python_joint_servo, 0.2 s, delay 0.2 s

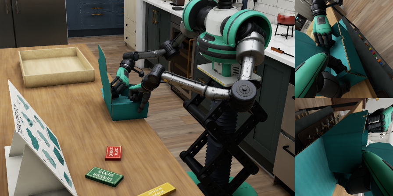R joints 18 39 -29 109 58 -45 -78, 519 -116 878, 71 3 -70, -3 100 1, 0, tips 16 41 124, 20 52 126, 3 52 124, -13 52 120, -27 53 109. L joints 37 45 -41 107 77 -66 -53, 462 108 896, 21 -3 -98, -5 100 -4, 12, tips 14 -34 123, 23 -60 125, 6 -62 125, -10 -42 59, -21 -40 54. Torso joints 294. Base. Camera 930 1478 1552, -32 -87 -39, -94 34 2
right.servo_j([0.318, 0.684, -0.502, 1.900, 1.015, -0.789, -1.369])
right.gripper.move(0.000)
right.move_thumb(0.016, 0.041, 0.124)
right.move_index(0.020, 0.052, 0.126)
right.move_middle(0.003, 0.052, 0.124)
right.move_ring(-0.013, 0.052, 0.120)
right.move_little(-0.027, 0.053, 0.109)
left.servo_j([0.644, 0.787, -0.715, 1.860, 1.336, -1.147, -0.918])
left.gripper.move(0.012)
left.move_thumb(0.014, -0.034, 0.123)
left.move_index(0.023, -0.060, 0.125)
left.move_middle(0.006, -0.062, 0.125)
left.move_ring(-0.010, -0.042, 0.059)
left.move_little(-0.021, -0.040, 0.054)
torso.move(0.294)
base.move(0.000, 0.000, 0.000)

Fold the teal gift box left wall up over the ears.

right.servo_j([0.318, 0.681, -0.504, 1.889, 1.019, -0.788, -1.372])
right.move_thumb(0.018, 0.072, 0.108)
right.move_index(0.019, 0.031, 0.116)
right.move_middle(0.005, 0.045, 0.120)
right.move_ring(-0.012, 0.050, 0.119)
right.move_little(-0.027, 0.052, 0.109)
left.servo_j([0.658, 0.780, -0.717, 1.831, 1.383, -1.176, -1.001])
left.gripper.move(0.000)
left.move_thumb(0.019, -0.064, 0.110)
left.move_index(0.021, -0.044, 0.119)
left.move_middle(0.005, -0.045, 0.117)
left.move_ring(-0.010, -0.042, 0.058)
left.move_little(-0.021, -0.041, 0.052)
